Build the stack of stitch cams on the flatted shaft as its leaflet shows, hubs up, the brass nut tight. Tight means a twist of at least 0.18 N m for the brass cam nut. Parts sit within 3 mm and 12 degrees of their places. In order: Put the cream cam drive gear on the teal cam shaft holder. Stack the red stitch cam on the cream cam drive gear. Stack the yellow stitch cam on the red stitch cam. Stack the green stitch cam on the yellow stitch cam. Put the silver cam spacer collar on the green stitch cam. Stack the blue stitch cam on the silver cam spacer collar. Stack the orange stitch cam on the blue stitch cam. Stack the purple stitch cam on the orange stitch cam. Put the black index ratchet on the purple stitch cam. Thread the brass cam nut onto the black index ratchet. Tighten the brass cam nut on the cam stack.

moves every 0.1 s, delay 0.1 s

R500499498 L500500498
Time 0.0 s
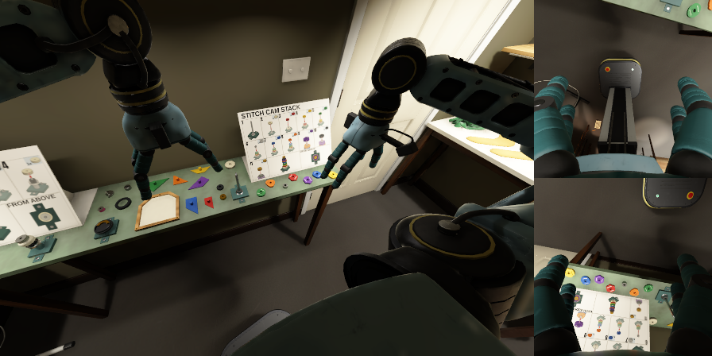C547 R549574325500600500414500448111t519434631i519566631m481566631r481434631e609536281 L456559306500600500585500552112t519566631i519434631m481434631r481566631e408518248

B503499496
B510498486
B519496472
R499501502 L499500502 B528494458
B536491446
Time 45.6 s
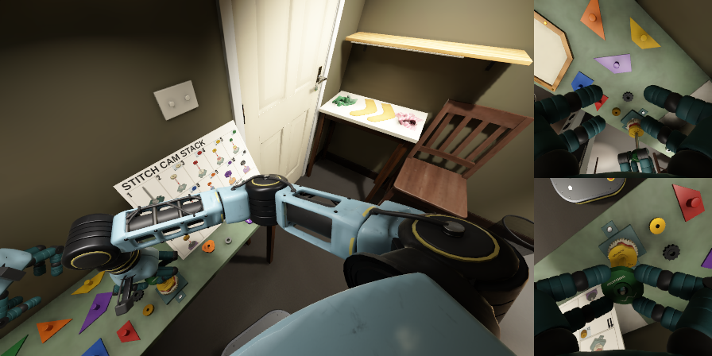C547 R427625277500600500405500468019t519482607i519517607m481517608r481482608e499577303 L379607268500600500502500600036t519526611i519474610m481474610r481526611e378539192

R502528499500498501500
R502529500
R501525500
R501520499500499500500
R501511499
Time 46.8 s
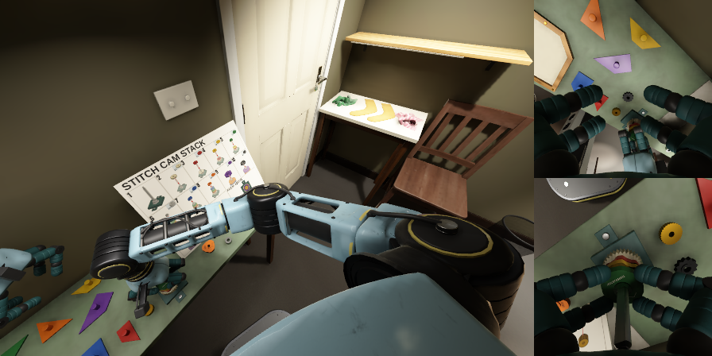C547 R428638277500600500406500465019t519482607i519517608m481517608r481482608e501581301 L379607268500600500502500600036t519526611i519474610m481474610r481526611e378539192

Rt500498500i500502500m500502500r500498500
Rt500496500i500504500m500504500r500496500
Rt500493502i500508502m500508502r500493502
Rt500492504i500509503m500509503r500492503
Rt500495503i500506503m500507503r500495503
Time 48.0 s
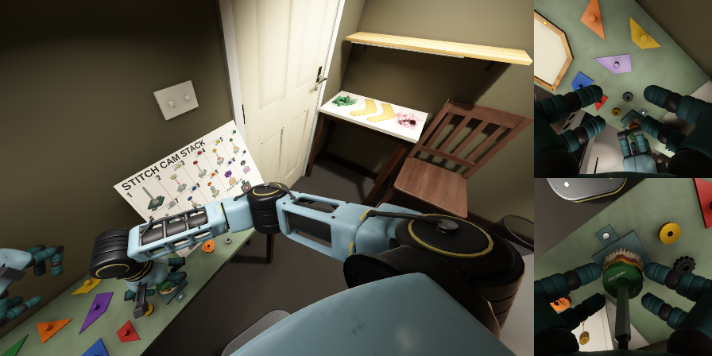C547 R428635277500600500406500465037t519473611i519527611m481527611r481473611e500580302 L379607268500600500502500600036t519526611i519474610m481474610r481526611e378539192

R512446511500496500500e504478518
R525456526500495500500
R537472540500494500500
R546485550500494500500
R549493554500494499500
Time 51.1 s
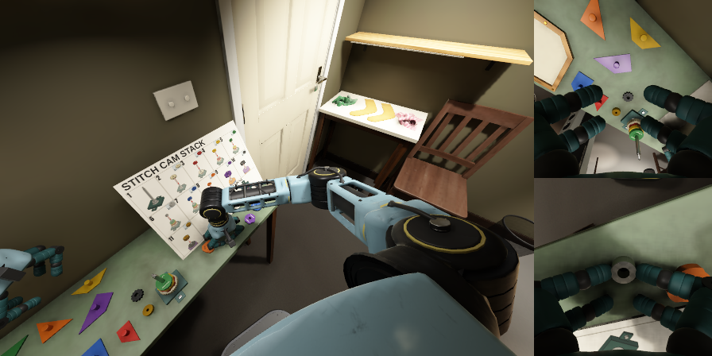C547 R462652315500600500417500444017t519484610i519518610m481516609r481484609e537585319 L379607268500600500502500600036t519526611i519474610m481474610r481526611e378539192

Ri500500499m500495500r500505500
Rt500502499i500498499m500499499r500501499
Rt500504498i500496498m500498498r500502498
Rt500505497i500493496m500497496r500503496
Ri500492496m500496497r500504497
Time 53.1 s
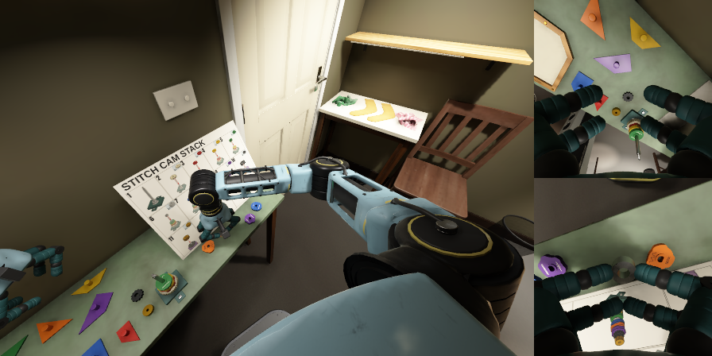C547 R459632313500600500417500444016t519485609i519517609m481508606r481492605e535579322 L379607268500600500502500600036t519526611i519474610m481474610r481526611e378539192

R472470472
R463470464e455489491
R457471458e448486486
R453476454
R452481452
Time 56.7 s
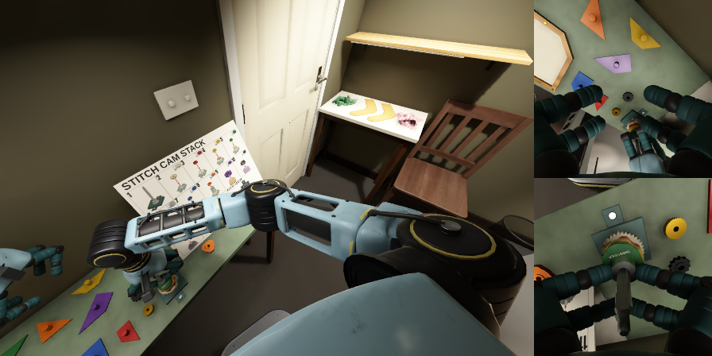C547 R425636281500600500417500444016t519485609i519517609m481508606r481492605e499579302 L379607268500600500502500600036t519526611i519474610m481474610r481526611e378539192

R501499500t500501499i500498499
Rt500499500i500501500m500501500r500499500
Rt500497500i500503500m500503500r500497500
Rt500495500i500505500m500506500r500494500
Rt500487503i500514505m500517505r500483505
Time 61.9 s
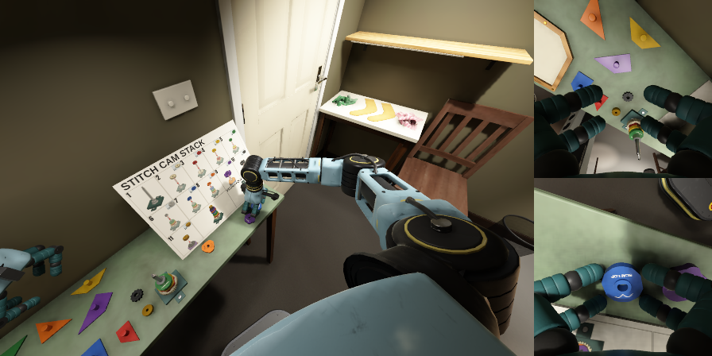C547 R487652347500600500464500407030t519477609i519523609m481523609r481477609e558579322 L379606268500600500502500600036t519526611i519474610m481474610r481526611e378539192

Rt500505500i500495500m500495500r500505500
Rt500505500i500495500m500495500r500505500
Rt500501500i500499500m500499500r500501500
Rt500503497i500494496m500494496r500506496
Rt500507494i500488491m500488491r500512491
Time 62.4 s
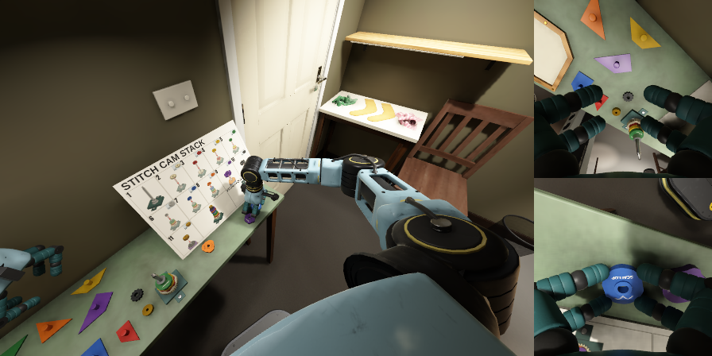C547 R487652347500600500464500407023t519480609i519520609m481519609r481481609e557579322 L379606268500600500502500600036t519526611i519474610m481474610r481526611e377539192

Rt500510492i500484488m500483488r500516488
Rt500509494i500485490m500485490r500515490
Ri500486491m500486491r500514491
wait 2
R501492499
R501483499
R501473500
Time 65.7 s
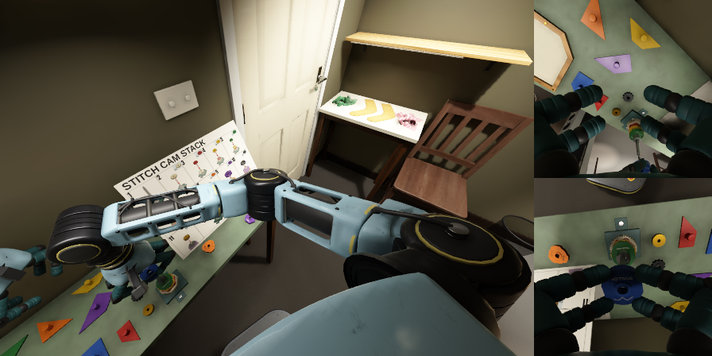C547 R428618277500600500430500428020t519482607i519518607m481517608r481483608e498573304 L379607268500600500502500600036t519526611i519474610m481474610r481526611e378539192

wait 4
R502500500
hold
hold
R502504500500498500500
R501508500500496500500
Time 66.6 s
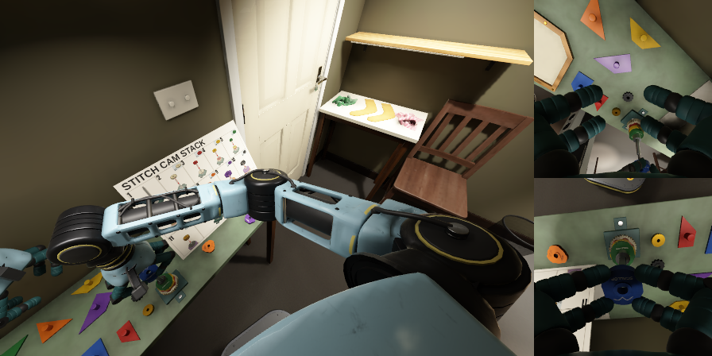C547 R428618277500600500431500428020t519482607i519518607m481517608r481483608e499573305 L379607268500600500502500600036t519526611i519474610m481474610r481526611e378539192

R501512500500496500500
R501514500
R502515499500498501500
R502516500
R502520499
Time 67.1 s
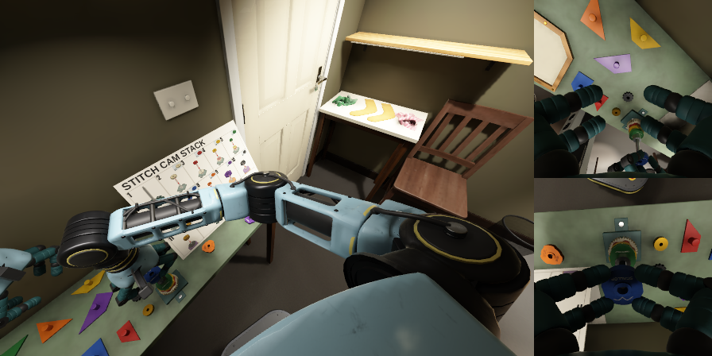C547 R428623277500600500434500425020t519482607i519518607m481517608r481483608e499575304 L379607268500600500502500600036t519526611i519474610m481474610r481526611e378539192

R501524500500498500500
R501523500
R501519500500498500500
hold
R501506500t500508496m500486489r500514490
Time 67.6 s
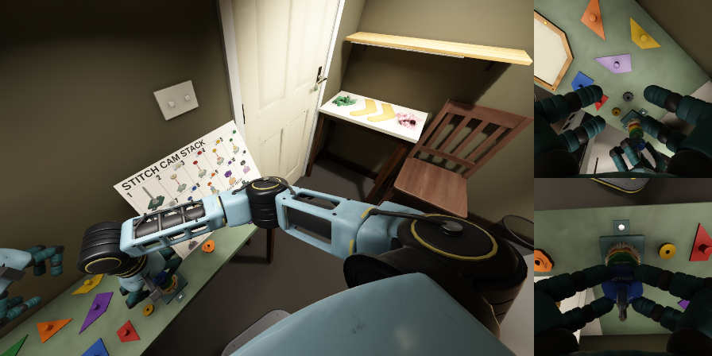C547 R427632277500600500435500424020t519482607i519518607m481517608r481483608e500578303 L379607268500600500502500600036t519526611i519474610m481474610r481526611e378539192

hold
hold
hold
Rt500506497i500489494m500489493r500511493
Rt500502499i500496498m500496498r500504498
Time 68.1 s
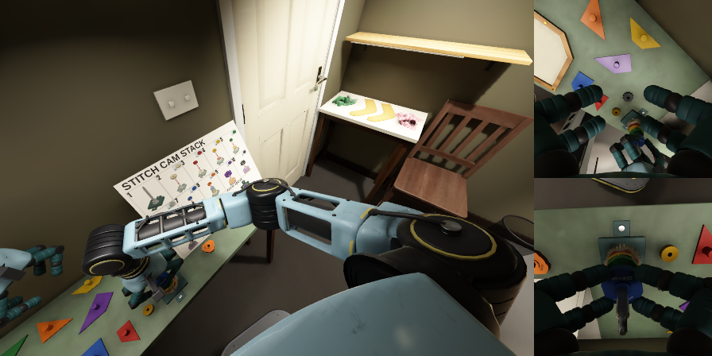C547 R427633277500600500436500423020t519482607i519518607m481517607r481483608e500579303 L379607268500600500502500600036t519526611i519474610m481474610r481526611e378539192

Rt500499500i500501500m500501500r500499500
Rt500497500i500503500m500503500r500497500
Rt500496500i500505500m500505500r500495500
Rt500492505i500509504m500510504r500491504
Rt500491506i500509505m500511505r500490505
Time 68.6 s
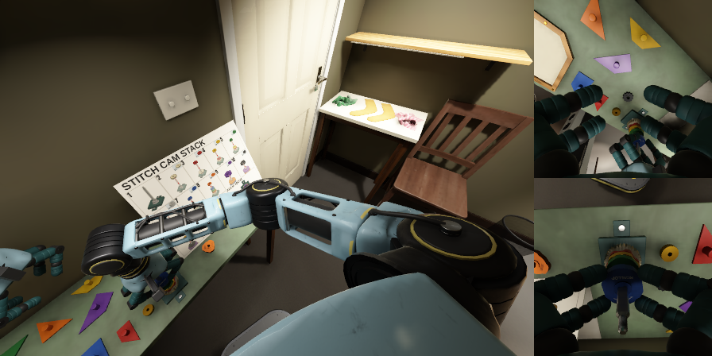C547 R427633277500600500436500423029t519477609i519523608m481522608r481478609e500579303 L379607268500600500502500600036t519526611i519474610m481474610r481526611e378539192

R502499499t500495504m500507504r500494504
Ri500502501m500502501r500498501
Rt500501499
R501497500
R501486500
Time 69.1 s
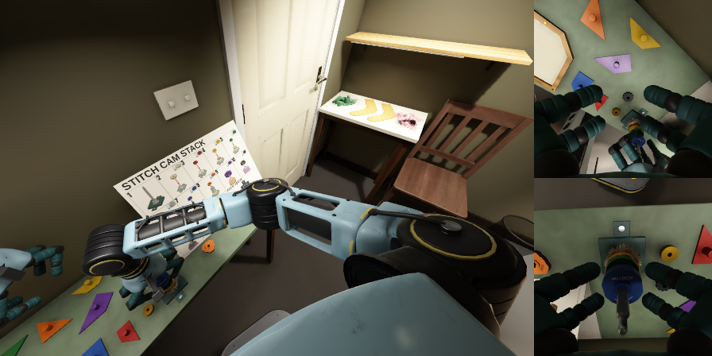C547 R428633277500600500436500423039t519472612i519528612m481528612r481472612e500579303 L379607268500600500502500600036t519526611i519474610m481474610r481526611e378539192

R502472501
R508458509
R516453520
R528463537e524486530
R537478550e537490535
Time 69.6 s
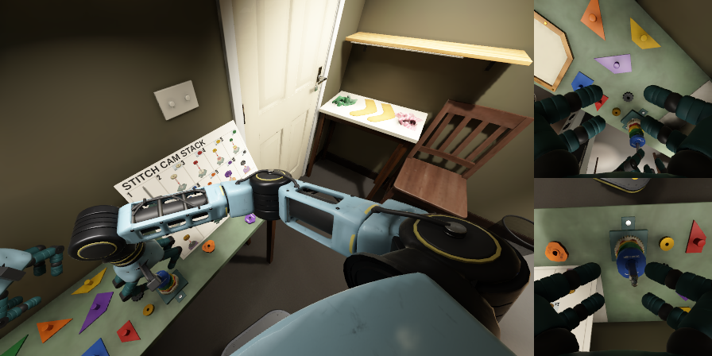C547 R431618283499600500436500423038t519472612i519527612m481527612r481472612e503574309 L379607268500600500502500600036t519526611i519474610m481474610r481526611e378539192

R543492559500501500500e546496535
R544504560
R538524549500501499500
R528545536
R517562520
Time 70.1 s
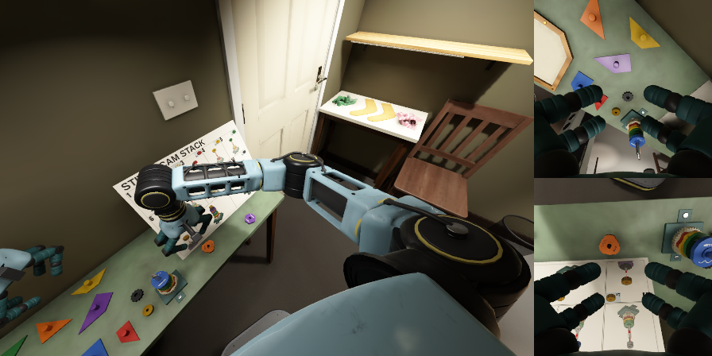C547 R446623304499600499435499424038t519472612i519527612m481527612r481472612e521575319 L379607268500600500502500600036t519526611i519474610m481474610r481526611e377539192

R508567509501501499500
R504560502
R502547500
R502529500
R502514499500500501500
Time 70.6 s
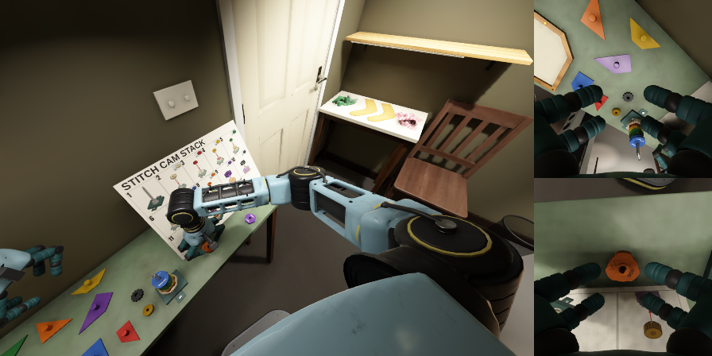C547 R448645306501600500434500425038t519472612i519527612m481527612r481472612e524583316 L379607268500600500502500600036t519526611i519474610m481474610r481526611e378539192

hold
hold
R501500500
hold
R501504500t500503498i500497498m500497498r500503498
R501511500
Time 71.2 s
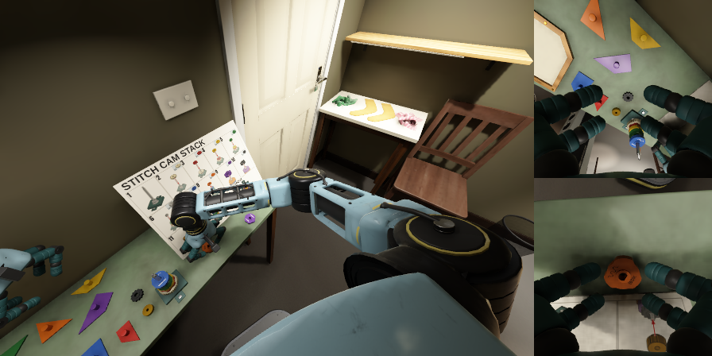C547 R448647306500600500434500425038t519473612i519527611m481527611r481473612e524584316 L379607268500600500502500600036t519526611i519474610m481474610r481526611e378539192

R501516500t500503498i500497498m500497498r500503498
R501516500t500503498i500497498m500497498r500503498
R502511499t500503499i500497499m500497499r500503499
R502506499t500504499i500496499m500496499r500504499
Rt500505500i500495500m500495500r500505500
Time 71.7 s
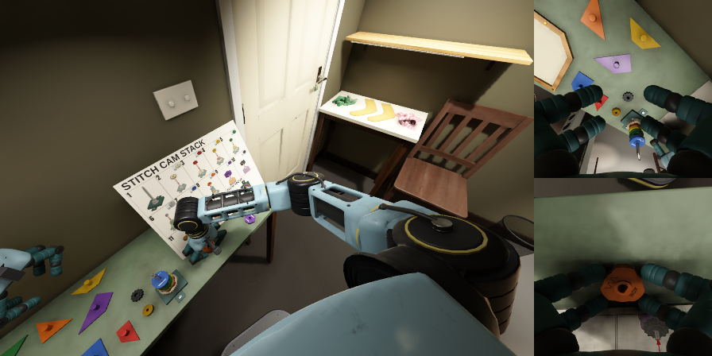C547 R448652306500600500434500425028t519478609i519523609m481523609r481477609e524586315 L379607268500600500502500600036t519526611i519474610m481474610r481526611e378539192

Rt500505500i500495500m500495500r500505500
Rt500505500i500495500m500495500r500505500
Rt500501499i500497498m500497498r500503498
Rt500505496i500491494m500491494r500509494
Rt500509493i500485489m500485489r500514489
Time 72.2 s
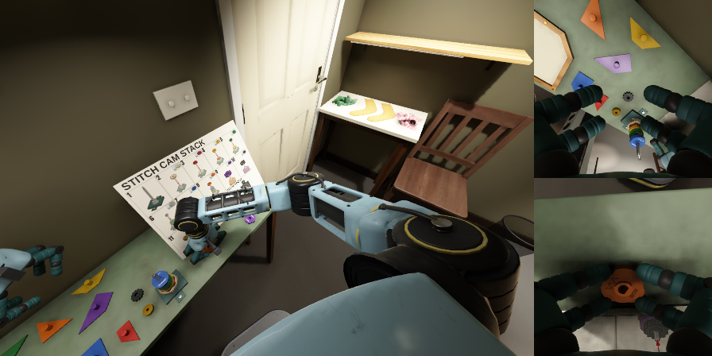C547 R448652306500600500434500425021t519482608i519519608m481519608r481481608e524586315 L379607268500600500502500600036t519526611i519474610m481474610r481526611e378539192

Rt500510493i500485489m500484489r500515489
Ri500486491m500486491r500514491
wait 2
R501492500
R501483500500499500500
R501474500500496500500
R501470499500490500500
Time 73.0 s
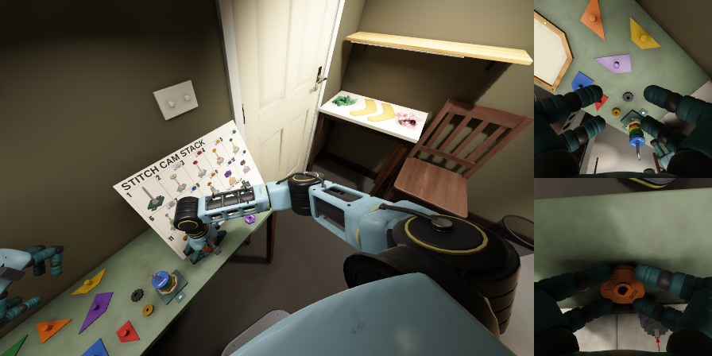C547 R448649306500600500435500424018t519483607i519517607m481518608r481482607e524585316 L379607268500600500502500600036t519526611i519474610m481474610r481526611e378539192

R501469499500482500500
R501468500500475500500
R501468500500470500500
R502467500500468500500
R501467499500467500500e497479509
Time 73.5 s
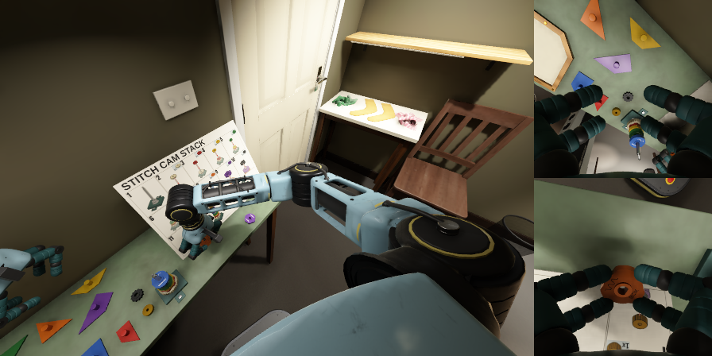C547 R448637306500600500460500408018t519483607i519517608m481518608r481482607e524579319 L379607268500600500502500600036t519526611i519474610m481474610r481526611e378539192

R501467499500466500500
R500467498500466500500
R499467496500466500500
R496468492500464499500
R492470486500462499500
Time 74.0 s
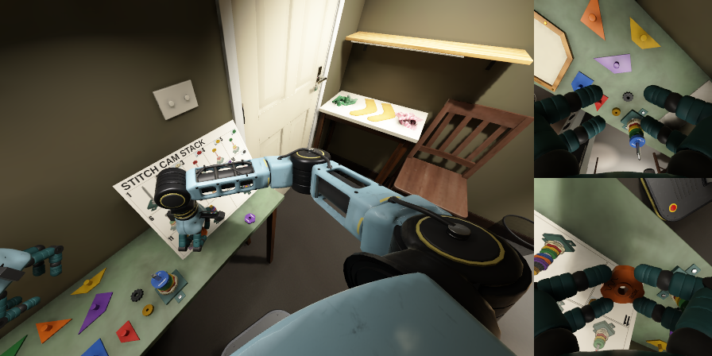C547 R448623306499600500508500400018t519483607i519517608m481518608r481482607e523570322 L379606268500600500502500600036t519526611i519474610m481474610r481526611e378539192

R487477479500460500500
R482484472500458500500
R479492468500457500500
R478497466500456500500
R477501466500456500500
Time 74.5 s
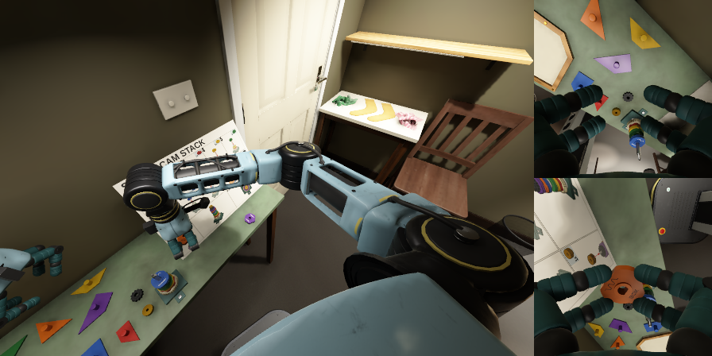C547 R441615296500600500562500422018t519483607i519517608m481518608r481482607e512566318 L379606268500600500502500600036t519526611i519474610m481474610r481526611e378539192

R477502465500457501500
R478503466500459501500
R480504468500464501500
R482504471500473501500
R485504475500483501500
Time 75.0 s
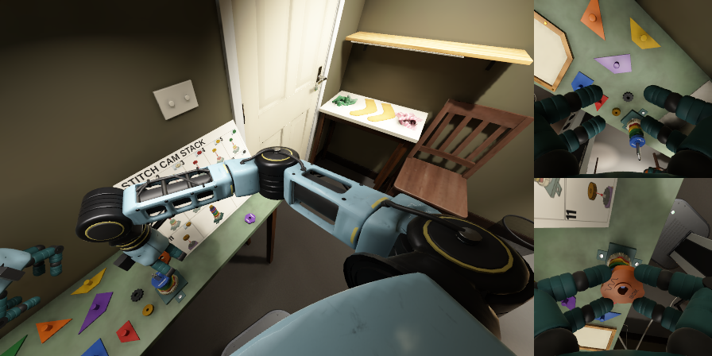C547 R431617282501600500595499469018t519483607i519517608m481518608r481482607e501565310 L379606268500600500502500600036t519526611i519474610m481474610r481526611e378539192

R490502483
R495500491500497501500
hold
hold
R502500500500500501500
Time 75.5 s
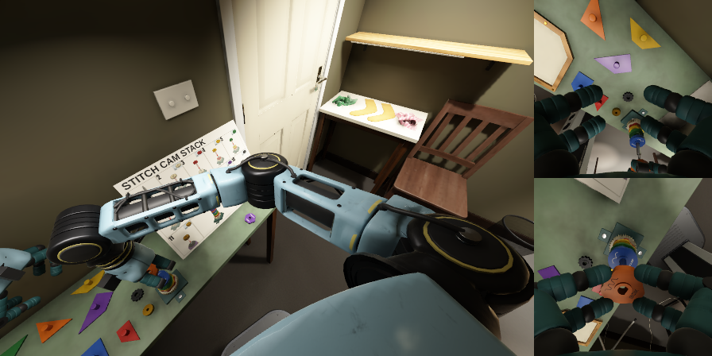C547 R428617277500600500598500479018t519483607i519517608m481518608r481482607e498565307 L379606268500600500502500600036t519526611i519474610m481474610r481526611e378539192

hold
hold
hold
R501503500500498500500
R501507500500496500500
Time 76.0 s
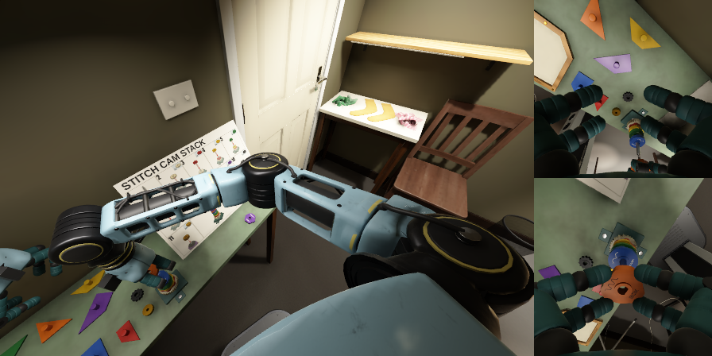C547 R428618277500600500598500480018t519483607i519517608m481518608r481482607e498565308 L379606268500600500502500600036t519526611i519474610m481474610r481526611e378539192

R501511500500496500500
R502512500500497500500
R502513499
R502513499
R501516500e499503498
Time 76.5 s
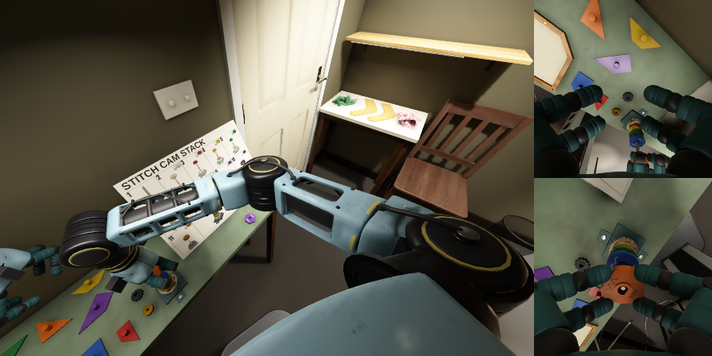C547 R428623277500600500599500484018t519483607i519517608m481518608r481482607e499567307 L379606268500600500502500600036t519526611i519474610m481474610r481526611e378539192

R501519500500499500500
R501518500
R502515500
hold
R501505500
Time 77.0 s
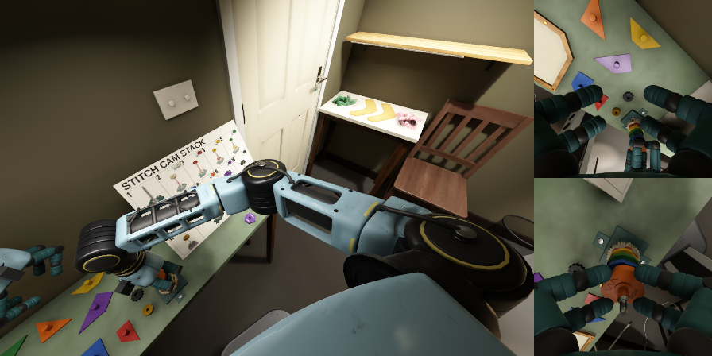C547 R428630277500600500599500485018t519483607i519517608m481518608r481482608e499569306 L379606268500600500502500600036t519526611i519474610m481474610r481526611e378539192

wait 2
Rt500508495m500486490
hold
Rt500504498i500493496m500493496r500507496
Rt500501500i500501500m500500501r500501500
Rt500498500i500502500m500502500r500498500
Rt500496500i500504500m500504500r500496500
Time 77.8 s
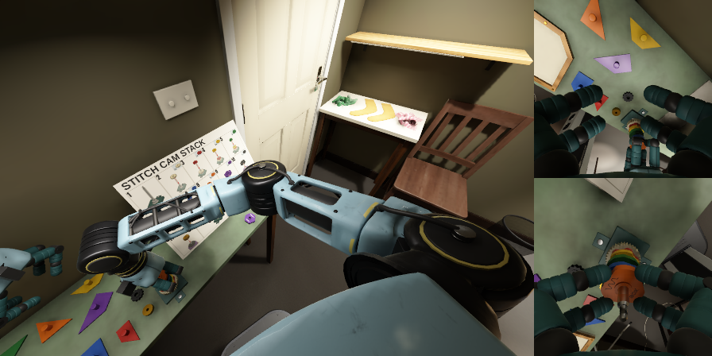C547 R427630277500600500599500485021t519482608i519519608m481519609r481481608e498569306 L379606268500600500502500600036t519526611i519474610m481474610r481526611e378539192

R502499499t500492503i500507503m500507502r500492503
Rt500490505i500509504m500509504r500490504
Rt500493504i500508504m500508504r500493504
Rt500497502i500504502m500504502
Ri500501501m500501501r500499501
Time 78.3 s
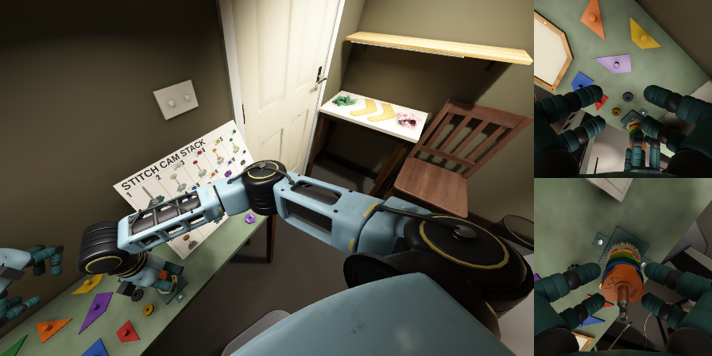C547 R428630277500600500599500485039t519472612i519528612m481528612r481472612e499569306 L379606268500600500502500600036t519526611i519474610m481474610r481526611e378539192

hold
R501492500
R501479500500501500500
R508468507500508500500
R521466519500521500500
R535474534500533500500
R545489546500540500500
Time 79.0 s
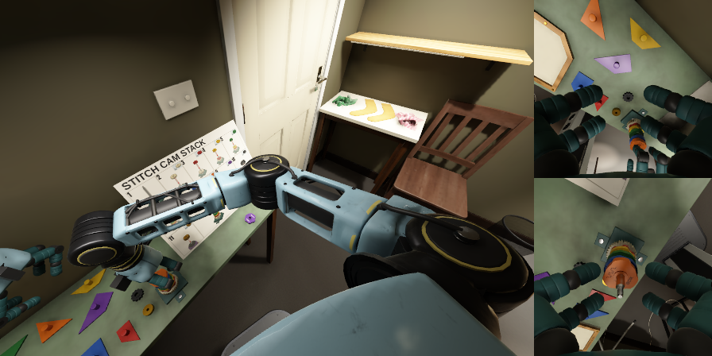C547 R431621281500600500596500472039t519472612i519528612m481528612r481472612e504566312 L379607268500600500502500600036t519526611i519474610m481474610r481526611e378539192

R551502552500543500500
R554509554500545499500
R555512555500545499500
R555513555499545499500
R555513555500539499500e562502515
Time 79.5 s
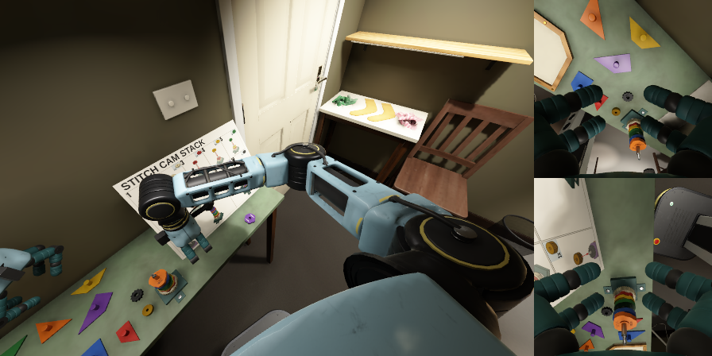C547 R451622301499600500562501422039t519472612i519528612m481528612r481472612e528570324 L379606268500600500502500600036t519526611i519474610m481474610r481526611e378539192

R556513556500529499500
R556513556500518499500
R556515556
R550525549
R540541539
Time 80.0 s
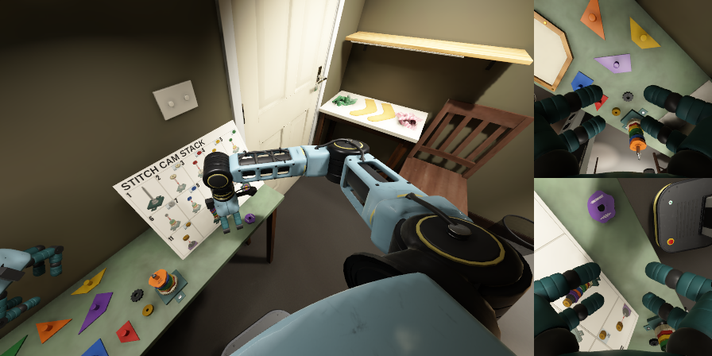C547 R473628324499600500533500406039t519472612i519528612m481528612r481472612e552570326 L379607268500600500502500600036t519526611i519474610m481474610r481526611e378539192

R527550526
R515549514
R506537505
R502521500
hold
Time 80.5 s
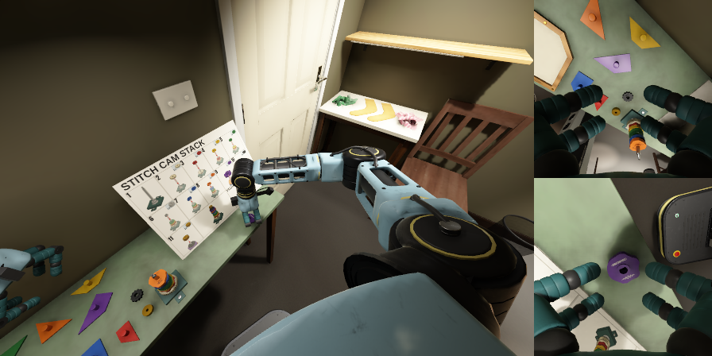C547 R482645333500600499533499405039t519472612i519528612m481528612r481472612e556575324 L379607268500600500502500600036t519526611i519474610m481474610r481526611e378539192

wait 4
R500500499
hold
hold
hold
R501507499t500503497i500497497m500497497r500503497
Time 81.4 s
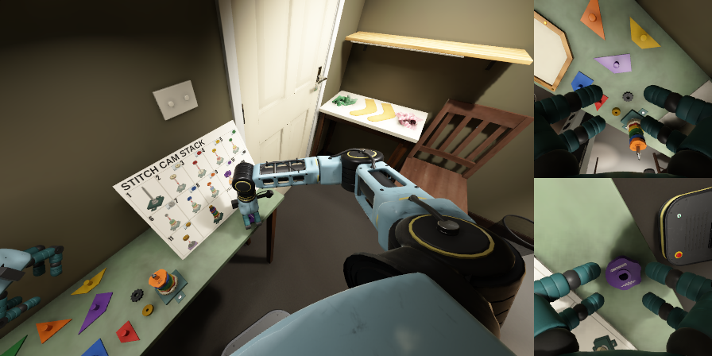C547 R482647333500600500533500405039t519472612i519528612m481528612r481472612e556575324 L379607268500600500502500600036t519526611i519474610m481474610r481526611e378539192

R501514499
R501517499
R501515500t500504499i500496499m500497499r500504499
R501509499t500505499i500496499m500496499r500504499
Rt500505500i500496500m500496500r500505500
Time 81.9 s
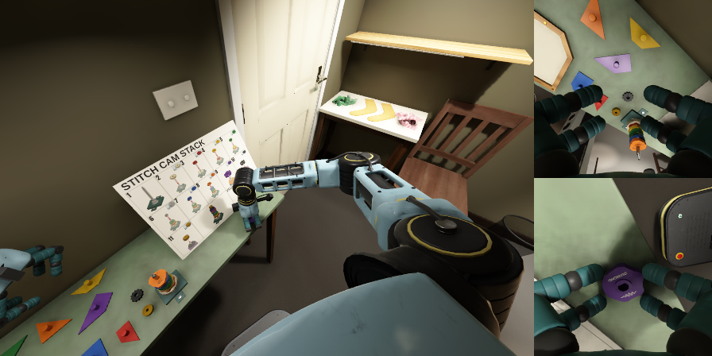C547 R482652333500600500533500406030t519477609i519523609m481524609r481477609e555577323 L379607268500600500502500600036t519526611i519474610m481474610r481526611e378539192

Rt500505500i500495500m500495500r500505500
Rt500505500i500495500m500495500r500505500
Rt500500501i500495500m500497500r500505500
Rt500502498i500497498m500497498r500503498
Rt500506496i500491494m500490494r500509494
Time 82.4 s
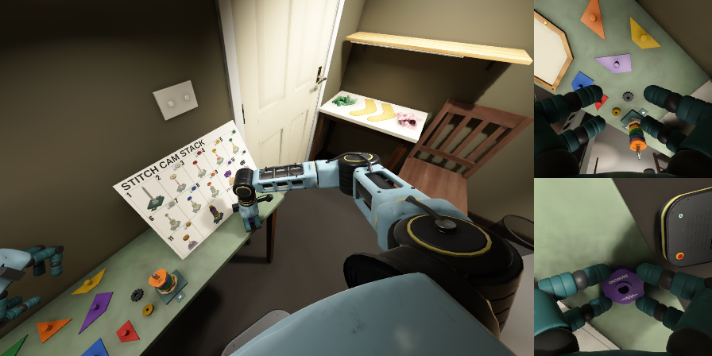C547 R481652333500600500533500406022t519481609i519520609m481521609r481481610e555577323 L379607268500600500502500600036t519526611i519474610m481474610r481526611e377539192

Rt500510493i500486490m500485489r500514489
R501501500t500510493i500485489m500484489r500516489
Rr500514490
Ri500486491
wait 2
R501492500
R501483500
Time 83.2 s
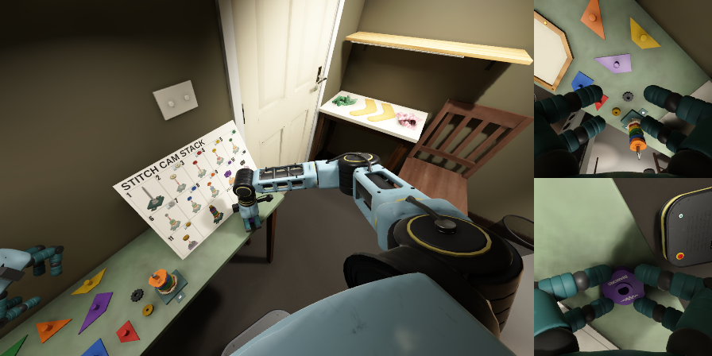C547 R482652333500600500533500405018t519483607i519518607m481518608r481483608e555577323 L379607268500600500502500600036t519526611i519474610m481474610r481526611e378539192

R501473500500502500500
R501469499500504500500
R500467498500508500500e502486505
R498467497500511500500
R495467494500515500500
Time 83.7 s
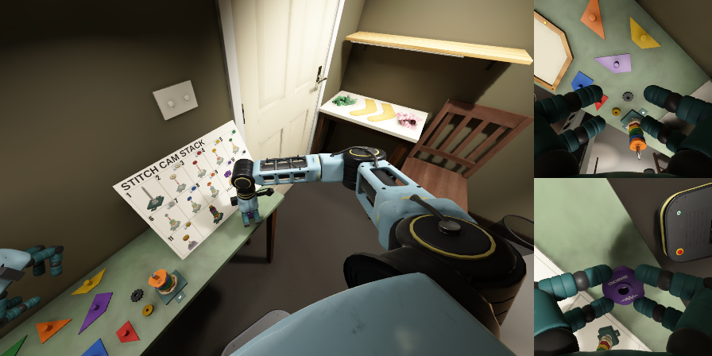C547 R481640333499600500526500403018t519483607i519518607m481518608r481483608e557572325 L379607268500600500502500600036t519526611i519474610m481474610r481526611e377539192

R492468490500518499500
R484469481499522500500
R475470472499525500500
R463474461499531500500
R455477452500535500500
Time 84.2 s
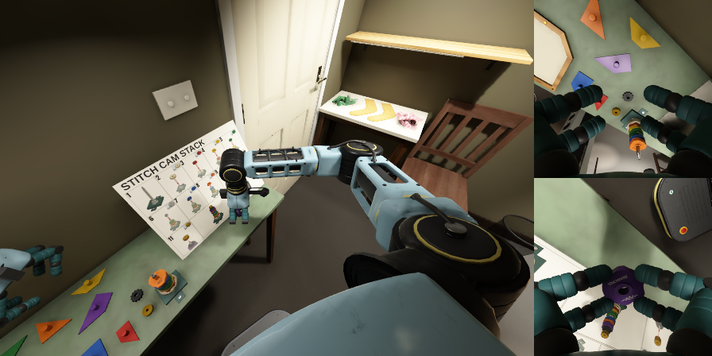C547 R473627325500600500493500400018t519483607i519518607m481518608r481483608e550571326 L379606268500600500502500600036t519526611i519474610m481474610r481526611e377539192

R449480446500539500500
R448481444500540500500
R447481444499541500500
R448481443499541501500
R448484443499541501500e436498475
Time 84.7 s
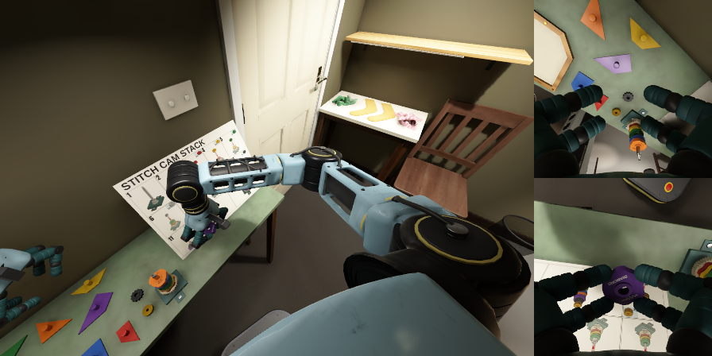C547 R452619302501600500441501420018t519483607i519518608m481518608r481483608e525573322 L379607268500600500502500600036t519526611i519474610m481474610r481526611e378539192

R448487443500540501500e438498469
R451493446500536501500e443498465
R455499450500530501500
R464502460500521501500
R474504470500512502500
